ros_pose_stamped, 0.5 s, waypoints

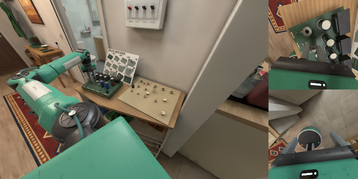R 551 -186 250, 0 0 -100, 0 -100 0, 110. L 231 857 127, 2 5 -100, 100 -6 1, 25. Base. Head 52 40. Camera 106 69 564, 47 60 -64, 79 -62 0
right_pose: {position: {x: 0.5508, y: -0.1863, z: 0.2496}, orientation: {x: 1.000, y: 0.000, z: -0.001, w: 0.001}}
right_gripper: {position: 0.1100}
left_pose: {position: {x: 0.2314, y: 0.8570, z: 0.1269}, orientation: {x: -0.726, y: -0.687, z: -0.022, w: 0.011}}
left_gripper: {position: 0.0249}
base: {forward: 0.0000, left: 0.0000, turn_left: 0.000}
head: {pan: 0.906, tilt: 0.697}

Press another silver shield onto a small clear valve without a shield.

right_pose: {position: {x: 0.5507, y: -0.1865, z: 0.2500}, orientation: {x: 1.000, y: 0.000, z: -0.001, w: 0.001}}
left_pose: {position: {x: 0.2318, y: 0.8570, z: 0.1117}, orientation: {x: -0.726, y: -0.687, z: -0.023, w: 0.011}}
left_gripper: {position: 0.0000}
